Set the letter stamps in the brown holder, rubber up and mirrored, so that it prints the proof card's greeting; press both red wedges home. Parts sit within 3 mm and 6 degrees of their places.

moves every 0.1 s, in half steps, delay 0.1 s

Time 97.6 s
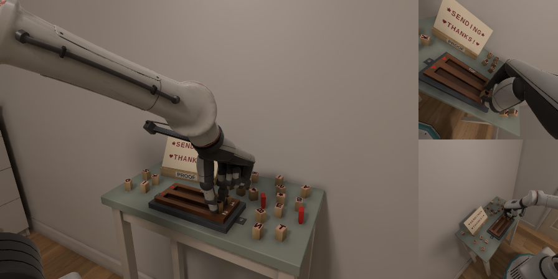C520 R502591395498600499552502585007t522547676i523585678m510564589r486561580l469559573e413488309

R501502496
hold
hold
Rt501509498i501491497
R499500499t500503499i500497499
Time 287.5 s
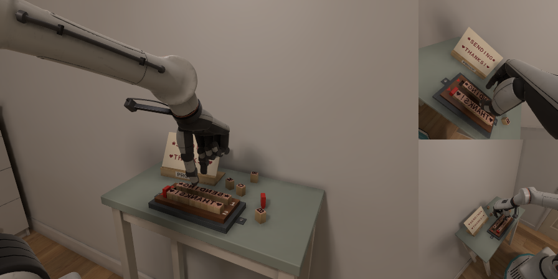C520 R493580411502600499535500594022t521536677i522597678m509562605r486557594l469556584e416488308

R610502488500480500500
R610502488499480501500
R599506489499482501500
R589514490500484500500
R568526492501488499500
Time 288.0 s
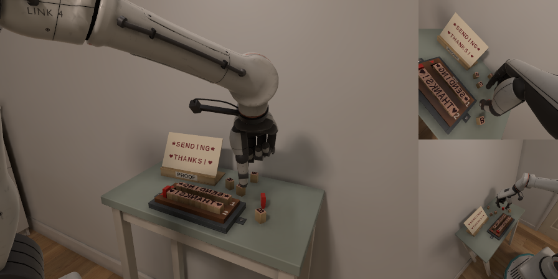C520 R522580409500600499516501599022t521536677i522597678m509562605r486557594l469555585e437487325

R537538496501494499500
R514534497
R503522497
R497510497500500500500
hold
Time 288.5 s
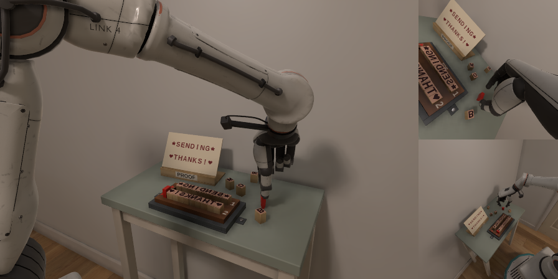C520 R532588408500600500510500599022t521536677i522597678m509562605r486557594l469555585e448490329

hold
hold
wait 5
Rt501501500i500498500
R500504500t500501500
R501508501t500502500i499497500
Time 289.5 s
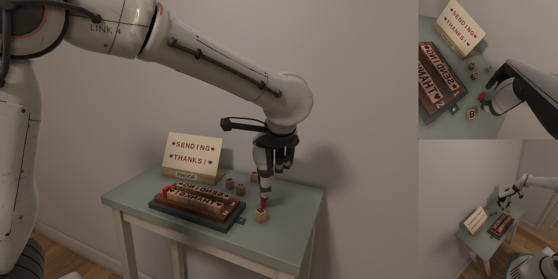C520 R532589408500600500510500599021t521537677i522596678m509562605r486557594l469555585e448490330

R500508500t500504499i500496499m500500499r500500499l501500499
R499508499t500501500i500499500m500500501r499500500l501500500
R499508499m500500501
R500508497t500501500i500498500r500500501
R500508497t500507500i500492500
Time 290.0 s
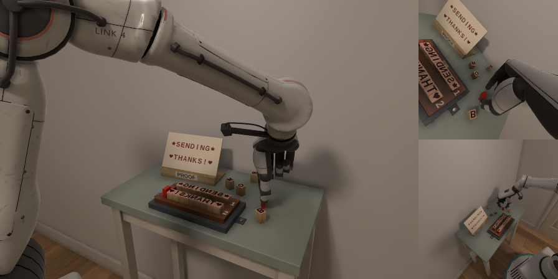C520 R532592409500600500510500599018t521539676i522594678m509562606r485557594l470555585e449490330

R499510499t500511500i501488500
R499510499t500504500i500499499
R499508499t500503499i500496498m500500497r500500498l500500498
R499506499i500497499m500499495r500500496l500500496
Rr500500496
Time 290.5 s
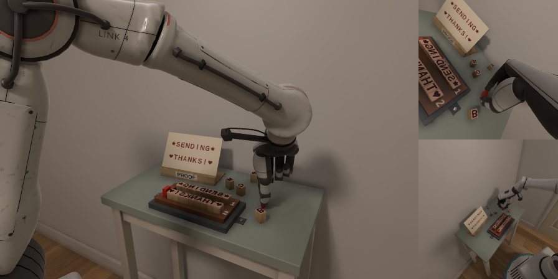C520 R532594409500600500510500599007t521546676i522586677m509562604r486557593l470555584e450491331

Rm500500495r500500496l501501497
Rr500501497l501501497
R499498499t501504499i501496499m500501497r500501497
R499488499t501508498i501493498m500500496r500501497l500501497
R497476500t501510497i501491497m500500496r500501496l500501497
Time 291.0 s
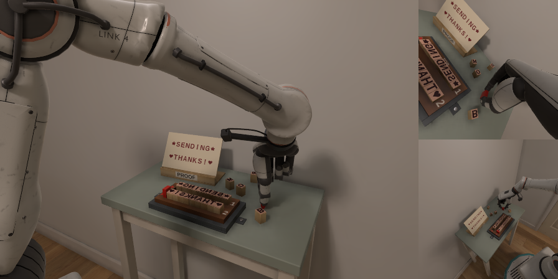C520 R532594409500600500510500599007t522546676i522585678m509563598r486557587l470557579e450491331

R485452505499504499500i501491497m500500496r500501496l500501497
R465434508497508497500t501510498i502490497m500500496r499501496l500501497
R434432517496512499500m500500496r499501497l500501497
R409444527492518500500m500501496r499501497l500501498
R396466531490520499500
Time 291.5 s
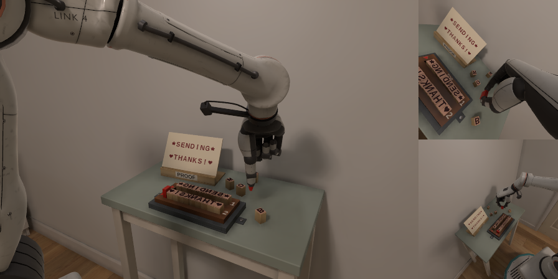C520 R521581411500600497518503598006t522547676i523585678m510563591r486559581l469559574e440488326

R391486531492522500500r500502499l500501499
R391496531492522503500
R389498533492522503500
R391498531492522503500
R393500531492522503500
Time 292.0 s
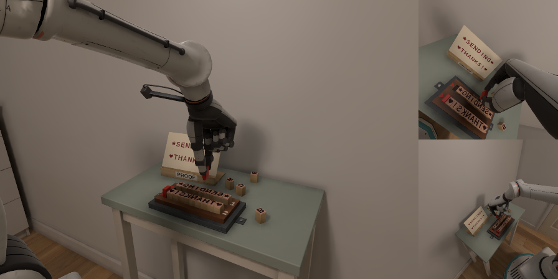C520 R491578419499599487538512592007t522547676i523585678m510564589r486561580l468560572e424486316

R413506525493518504500
R435514519496514504500
R463530510497508503500
R484542502
R497534500500500503500
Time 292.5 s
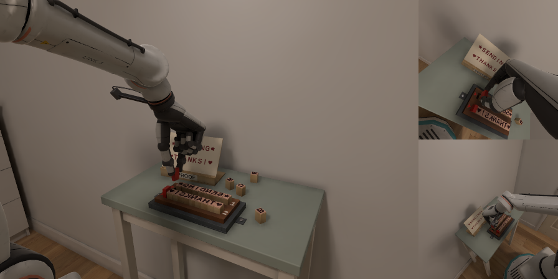C520 R473583424496598482550518585007t522547676i523585678m510564589r486561580l468560572e423487313

R500518500
R501508499
hold
hold
R500498497
hold
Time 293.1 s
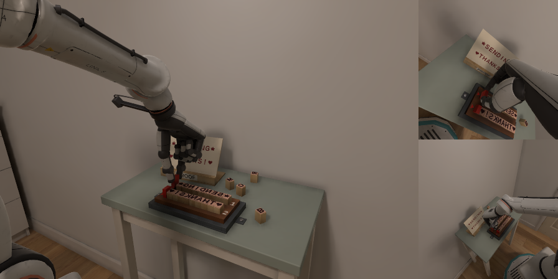C520 R473587424495598482549518585007t522547676i523585678m510564589r486561580l468560572e424486315

hold
hold
R503500497
R507502496
R507504496
R506504497
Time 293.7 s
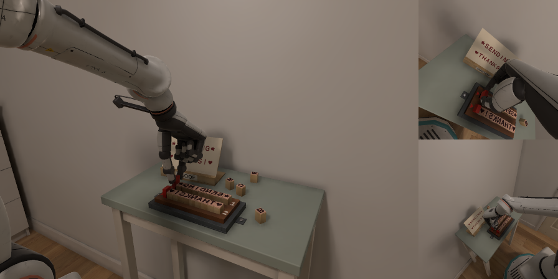C520 R474588424495598482549518585007t522547676i523585678m510564589r486561580l468560572e424486315

R503504500i501491497r500501499
R503502503
R501502501503500497500
R498504496508500494500
R494504489514500491500
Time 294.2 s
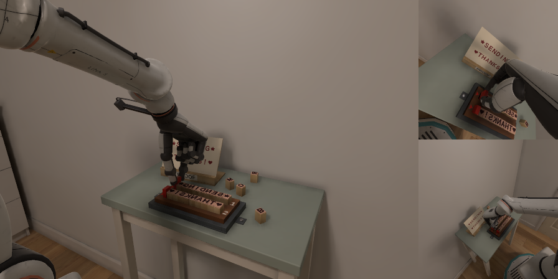C520 R474589424496599484550516585007t522546676i523585678m510564589r486561579l468560572e424486315

R493504485519500488500
R493502487521500490500
hold
hold
hold
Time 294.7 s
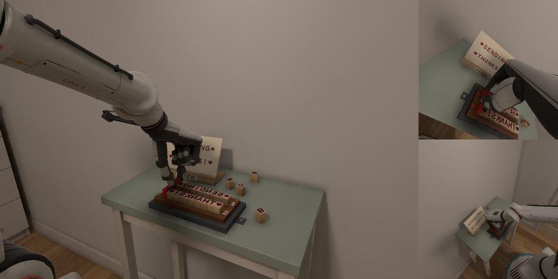C520 R473590423503600497550501586007t522547676i523585678m510564589r486561579l468560572e420487305

R500500497
Rt501506499i500495499
Rt500501500i500499500
R500500500t500499500i500501500
Rt500498500i500501500
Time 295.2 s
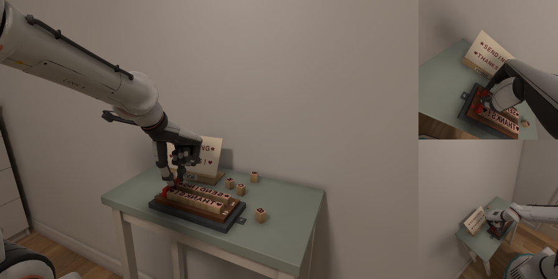C520 R473590423503600497550501586008t522546677i522586678m510564589r486561579l468560572e420487305

R501498499t500498500i500502500
R503496500t500498500i500502500
R501492501t500496500i500504500
R501486501m500498504r500498503l501498503
R500474497t500506500i500496500m499498516r500496515l502496512
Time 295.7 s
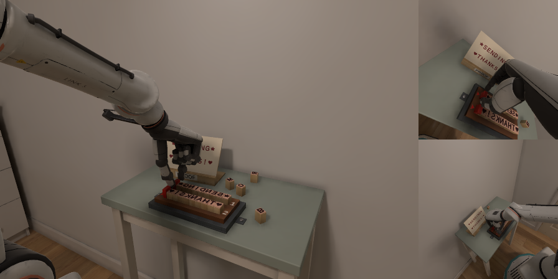C520 R473588423503600497550501586015t521541677i522591678m510563590r486561580l469559573e420487306

R498458493t500506500i500496500
R494454486503498500500t500506500i500495500r500499509
R484470468503498503500t500505500i500495500l500500502
R476494455502500504500
R478512457502500504500t500505500i500495500
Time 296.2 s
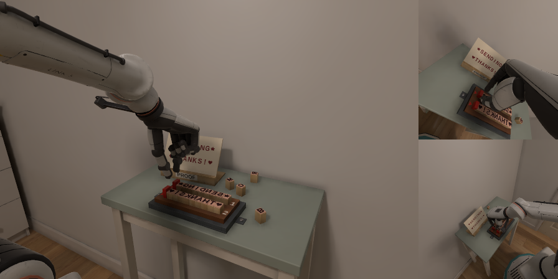C520 R471581418502600499550500587002t522550677i523584678m509562605r486557594l470556584e417489299

R482522467502498504500t499505500i500495500
R491520483t500505500i501495500
R498514496t500505500i501494500
R500508500t500505500i501495500
Rt500504499i500496499r500500499
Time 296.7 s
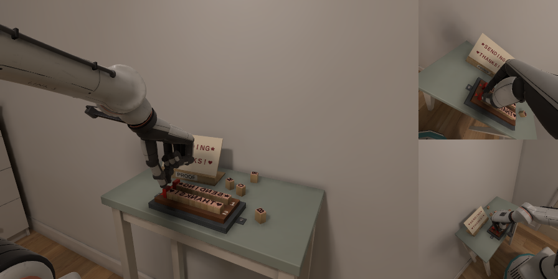C520 R468585413500600500549500587000t521557677i523577679m509562605r486557594l470556584e413491292

Rt500508497i501491497m500500497r500500497l500500497
Rt500505498i500495498m500500495r500500496l501501496
Ri501495499r500500496
Rm500500495r500500496l501501497
Ri501496499r500501496l500501497
